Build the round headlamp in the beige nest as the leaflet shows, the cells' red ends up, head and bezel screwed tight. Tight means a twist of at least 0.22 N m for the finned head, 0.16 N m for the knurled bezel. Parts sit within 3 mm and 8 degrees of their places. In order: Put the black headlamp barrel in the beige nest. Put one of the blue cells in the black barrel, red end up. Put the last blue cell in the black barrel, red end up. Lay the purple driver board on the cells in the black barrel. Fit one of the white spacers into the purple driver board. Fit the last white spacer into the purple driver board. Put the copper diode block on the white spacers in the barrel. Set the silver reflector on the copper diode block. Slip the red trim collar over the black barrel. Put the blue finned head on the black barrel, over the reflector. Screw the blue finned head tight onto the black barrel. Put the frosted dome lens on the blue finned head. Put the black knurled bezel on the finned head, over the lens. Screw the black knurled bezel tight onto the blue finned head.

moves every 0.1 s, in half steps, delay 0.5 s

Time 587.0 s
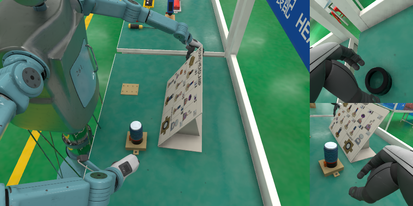C548 R478680339475588540585500553012t516528624i515566625m506543574e415602283 L563716531500600500412500453070t515496624i524411625m507411625e473639522

Lt500496500i500505500m500505500
Lt500496500i500505500m500505500
Lt500501500i500501500m500500499
Lt500494500i500502500m500502500
Lt500487499i500504500m500504499
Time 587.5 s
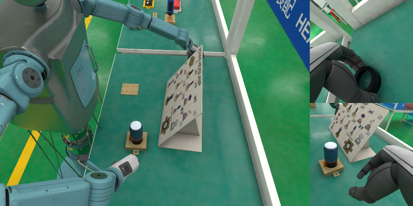C548 R478680339475588540585500553012t516528624i515566625m506543574e415602283 L564722529500600500412500453058t515491624i524418625m506418625e477642514

Lt501482498i499507499m500507499
Lt501484498m500508498
L498488498t501484498i499510499m500510498
L496468496500502500500
L485450489500504500500t501484498
L470438477500508500500i499509499e461464574
L453432466500514500500
L440430457500516500500
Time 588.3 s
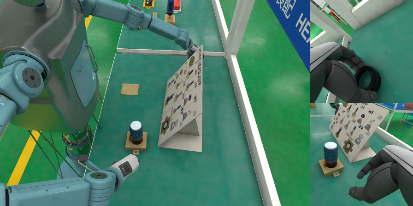C548 R478680339475588540585500553012t516528624i515566625m506543574e415602283 L564722529500600500412500453051t515487624i524421625m507421625e477642514

L433428452498518500500
L433426448498520502500
L433428446500520502500
L434434440500520502500
L436440432498520502500
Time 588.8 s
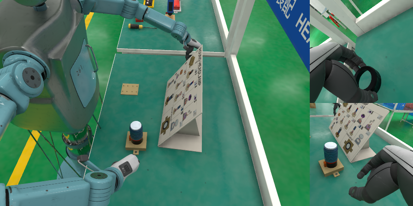C548 R478680339475588541585500553012t516528624i515566625m506543574e415602283 L558709524500600500409500458051t515488624i524422626m507422625e469635529

L437446425498520502500
L438456417498522502500
L442466411498522502500e502490502
L447474404500522500500e515498493
L449482402500520500500
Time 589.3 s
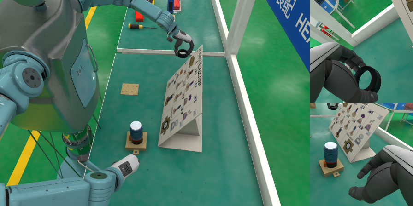C548 R478680339475588541585500553012t516528624i515566625m506543574e415602283 L541690510501600501403501474051t515488624i524422626m507422625e456626542

L453490398498520502500
L455498398498520502500
L459502397500520502500
L458504395500520502500
L460506395500518500500e555532441
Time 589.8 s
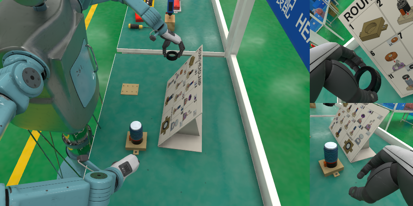C548 R478680339475588540585500553012t516528624i515566625m506543574e415602283 L525679488501600500400501493051t515488624i524422626m507422625e454623544

L460508395500518500500e554530435
L460506395500520500500e552530427
L460506395498520500500e545532422
L461508397498518500500e541532416
L461508397500518500500e538528410
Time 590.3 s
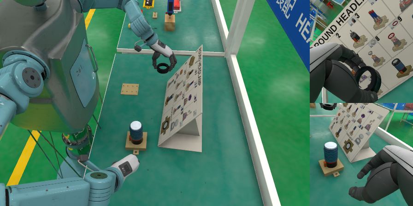C548 R478680339475588540585500553012t516528624i515566625m506543574e415602283 L513678461500600500401500511051t515488624i524422626m507422625e465631534

L460506395500520500500e534524407
L460506395500520500500e525520403
L461506397500518500500e519518404
L461508399498518500500e513514404
L463508403498518500500
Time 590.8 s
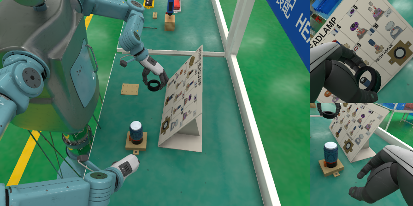C548 R478680339475588540585500553012t516528624i515566625m506543574e415602283 L503680434500600500404500528051t515488624i524422626m507422625e478639514

L466508411500518500500
L471514426500514500500t502483498
L481522449498508500500
L490520473498504500500
hold
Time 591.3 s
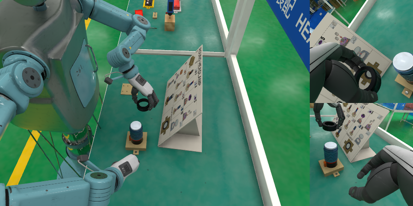C548 R478680339475588540585500553012t516528624i515566625m506543574e415602283 L492682407500600500410500544051t515488624i524422626m507422625e485644489

L500504498
hold
hold
L500506504
L498514504
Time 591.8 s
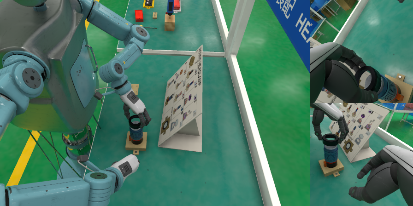C548 R478680339475588540585500553012t516528624i515566625m506543574e415602283 L486686390500600500415500553051t516488624i524422626m507422625e484647474

L498518504498500502500
L500518502
L502518500500500500500
L500518500
L500512500
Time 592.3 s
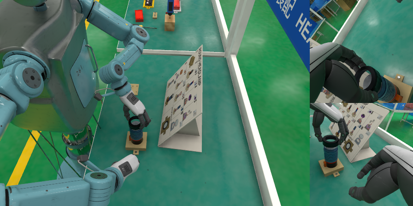C548 R478680339475588541585500553012t516528624i515566625m506543574e415602283 L486687390500600500415500553051t516488624i524422626m507422625e483648474

hold
hold
L500502500500522500500e512482517
L500502500500548500500
L500502500500580500500
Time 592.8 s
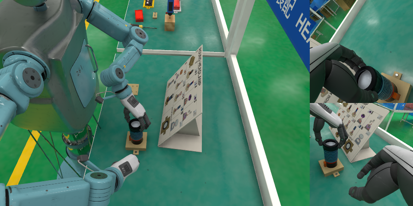C548 R478680339475588540585500553012t516528624i515566625m506543574e415602283 L486692390499600500415500553051t516488624i524422626m507422625e482650475

L498502498500600502500
L498504498500602502500t499483498m499508499
L498502500500596502500
L498502500500590500500
L500502500500586500500
